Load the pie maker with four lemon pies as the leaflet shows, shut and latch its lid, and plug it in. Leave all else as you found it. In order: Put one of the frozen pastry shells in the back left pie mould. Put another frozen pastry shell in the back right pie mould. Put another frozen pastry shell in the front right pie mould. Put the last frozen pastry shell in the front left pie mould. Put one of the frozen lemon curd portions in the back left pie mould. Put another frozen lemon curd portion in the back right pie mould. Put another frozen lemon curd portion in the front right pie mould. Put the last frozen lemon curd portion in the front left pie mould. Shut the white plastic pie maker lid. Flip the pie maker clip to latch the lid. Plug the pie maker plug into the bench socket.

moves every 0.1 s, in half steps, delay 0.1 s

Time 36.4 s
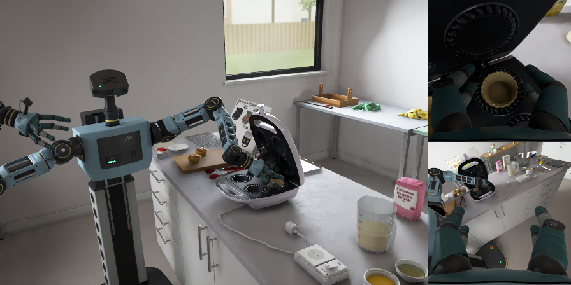C517 R364567529591541508498522402112t519434631i519566631m481566631r481434631e286615538 L560643592586551502502500400081t519549631i519452631m481451631r481549632e496579657

L431438492500496504500e490478513
L419452523498492512500
L414474563500490520500
L416496599498486527500
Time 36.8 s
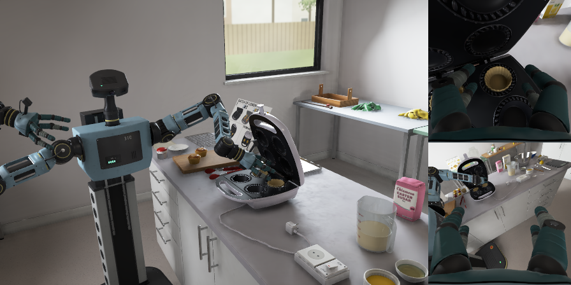C517 R363567528591541508498522402112t519434631i519566631m481566631r481434631e286615538 L550635592584555503504499400081t519549631i519452631m481451631r481549631e495576660

L422508613499486529500
L436514605499486524500e490614611
L449514585500490520500
L459512567501494517500e483722553
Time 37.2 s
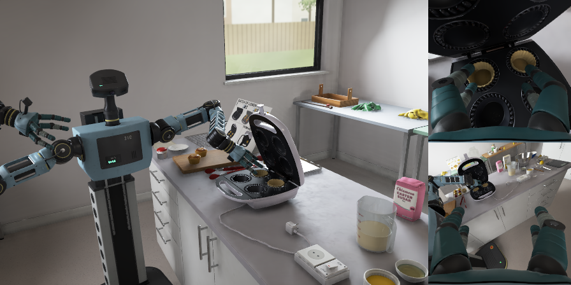C517 R363567529591541508499522402112t519434631i519566631m481566631r481434631e286615538 L538635609575566508511499401081t519549631i519452631m481451631r481549631e493586679

L464512565501494517500
L470512589499494518500e445676534
L476512619500494520500e422628552
L487510644501494517500e406590570
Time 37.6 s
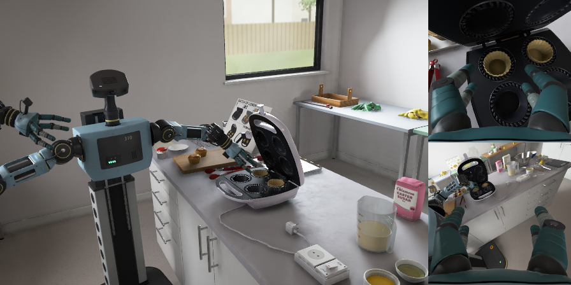C517 R364567528591541508498522402112t519434631i519566631m481566631r481434631e286615538 L532637620568573507512499401081t519549631i519452631m481451631r481549631e489619687

L496508656503496516500e398556578
L510506657502498514500e398530578
L522504654502500514500e407524563
L538502647503504512500e421522544
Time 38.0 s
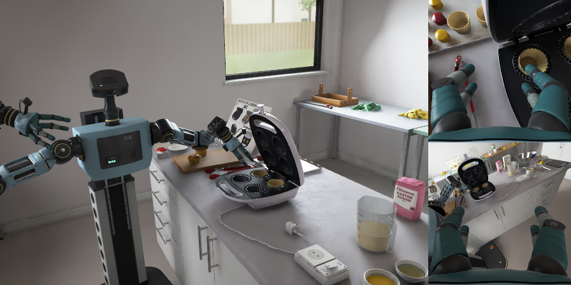C517 R363567529591541508499522402112t519434631i519566631m481566631r481434631e286615538 L532639643560579507512499401081t519549631i519452631m481451631r481549631e473633698

L551500641501508508500
L567500632502510506500
L581502624502512506500
L597504607502516506500
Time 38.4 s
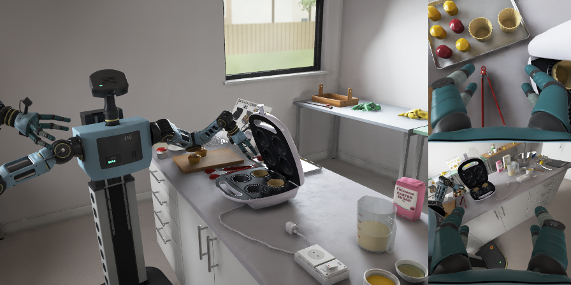C517 R363567529591541508498522402112t519434631i519566631m481566631r481434631e286615538 L540639665556583504507500400081t519549631i519452631m481451631r481549631e462636704

L613504587502518504500
L625504554501520502500
L632506520500522500500
L627508477499520498500
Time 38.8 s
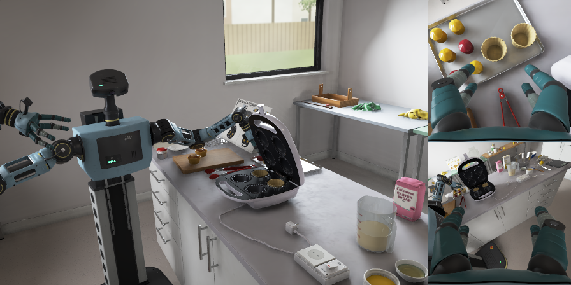C517 R364567529591541508498522402112t519434631i519566631m481566631r481434631e286615538 L559640677553585498497500400081t519549631i519451631m481451631r481549631e467632703

L619508443499518498500
L605508421499516498500
L594508415499514498500
L573506426499510498500
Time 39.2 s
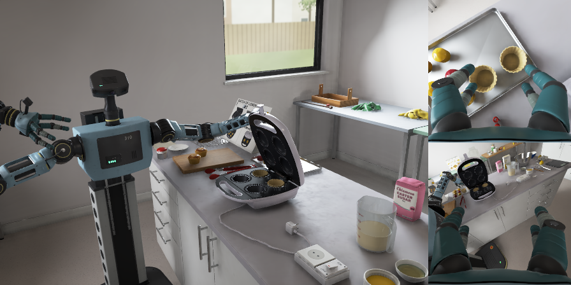C517 R364567529591541507498522402112t519434631i519566631m481566631r481434631e286615538 L578642668551586492486499401081t519549631i519452631m481451631r481549631e480621697

L555504444501508497500
L532500467
hold
hold
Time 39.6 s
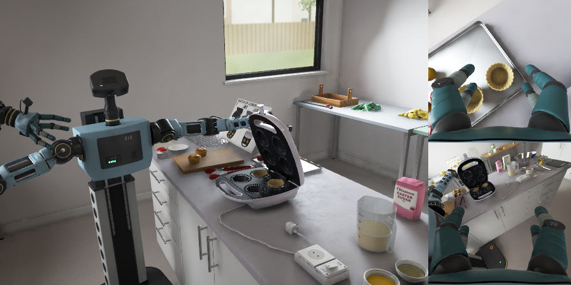C517 R364567529591541507498522402112t519434631i519566631m481566631r481434631e286615538 L587643659551586490481500402081t519549631i519452631m481451631r481549631e488611691

hold
L500498500
hold
hold
L504518500
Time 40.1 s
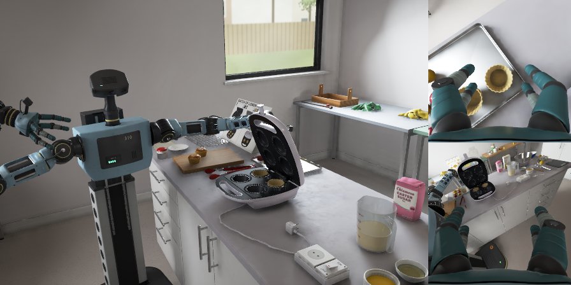C517 R364567529591541508498522402112t519434631i519566631m481566631r481434631e286615538 L587643658552585490481500402081t519549631i519452631m481451631r481549631e488610690

L511536500499500498500
L515550500
L515554500
L513550499
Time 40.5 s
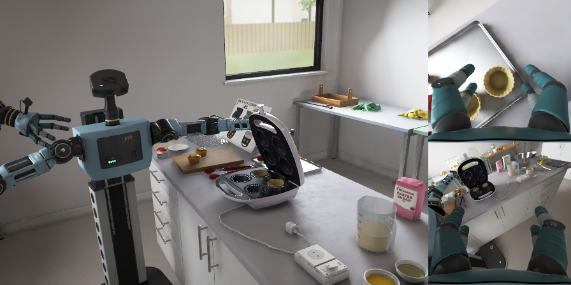C517 R364567529591541508498522402112t519434631i519566631m481566631r481434631e286615538 L589649658552585490481500402081t519549631i519452631m481451631r481549631e489609690

L511544500
hold
L503514501
hold
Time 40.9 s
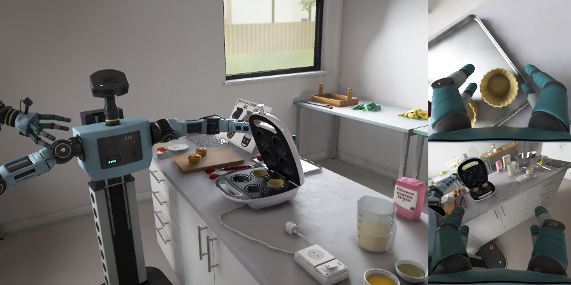C517 R364567529591541508498522402112t519434631i519566631m481566631r481434631e286615538 L591655658552585490481500402081t519549631i519452631m481451631r481549631e490608688

hold
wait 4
L495498498
hold
hold
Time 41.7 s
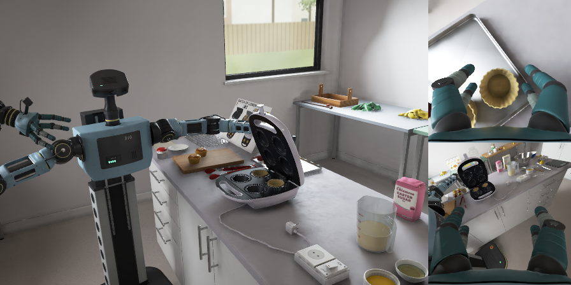C517 R364567529591541508498522402112t519434631i519566631m481566631r481434631e286615538 L591656658552585490481500402081t519549631i519452631m481451631r481549631e490608688

hold
hold
Lt500495500i500504500m500506500r500491500
hold
Lt500495500i500504500m500506500r500496500
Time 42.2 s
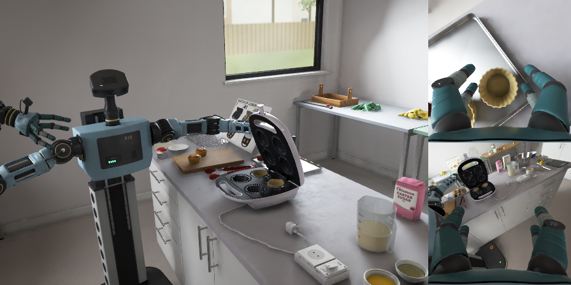C517 R364567529591541508498522402112t519434631i519566631m481566631r481434631e286615538 L591656657552585490481500402078t519547631i519453631m481453631r481546632e490608688

Lt500495500i500504499m500505500r500497499
Li500504500m500501500
Lt500498500m500504500r500497500
Lt500496500i500507500m500510500r500491500
Lt500493500i500512500m500515500r500486500
